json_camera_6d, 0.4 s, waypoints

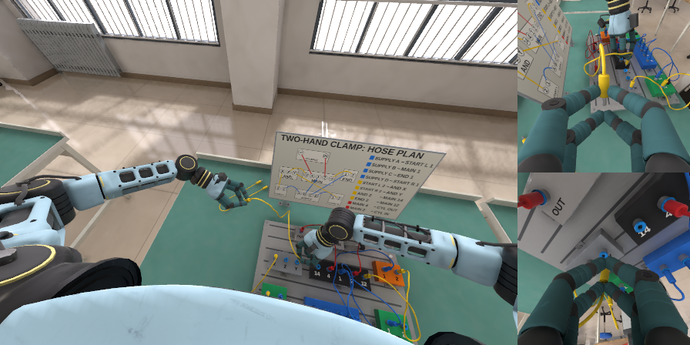R 163 294 611, -27 71 66, 56 67 -49, 0, tips 18 -3 131, 19 8 133, -19 7 131, -19 -6 132. L -57 101 611, 81 53 27, -32 77 -56, 5, tips 18 11 130, 19 -10 131, -19 -4 130, -19 6 130. Base. Camera 780, 0 -59 -81
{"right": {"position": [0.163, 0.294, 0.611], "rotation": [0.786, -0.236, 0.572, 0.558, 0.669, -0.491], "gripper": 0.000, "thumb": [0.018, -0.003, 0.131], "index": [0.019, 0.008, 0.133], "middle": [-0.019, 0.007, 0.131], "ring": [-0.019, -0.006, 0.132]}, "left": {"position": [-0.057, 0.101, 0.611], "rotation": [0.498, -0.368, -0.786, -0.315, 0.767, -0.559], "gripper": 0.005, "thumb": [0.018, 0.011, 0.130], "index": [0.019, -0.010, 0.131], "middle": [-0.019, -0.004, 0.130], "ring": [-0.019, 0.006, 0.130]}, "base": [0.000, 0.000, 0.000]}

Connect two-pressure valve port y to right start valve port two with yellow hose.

{"right": {"position": [0.159, 0.302, 0.628], "rotation": [0.759, -0.176, 0.627, 0.559, 0.670, -0.489], "gripper": 0.000, "thumb": [0.018, 0.005, 0.127], "index": [0.019, -0.007, 0.126], "middle": [-0.019, -0.003, 0.127], "ring": [-0.019, 0.006, 0.127]}, "left": {"position": [-0.057, 0.101, 0.611], "rotation": [0.499, -0.369, -0.784, -0.316, 0.765, -0.561], "gripper": 0.000, "thumb": [0.018, -0.005, 0.123], "index": [0.021, 0.019, 0.112], "middle": [-0.019, 0.018, 0.114], "ring": [-0.019, -0.019, 0.115]}, "base": [0.000, 0.000, 0.000]}
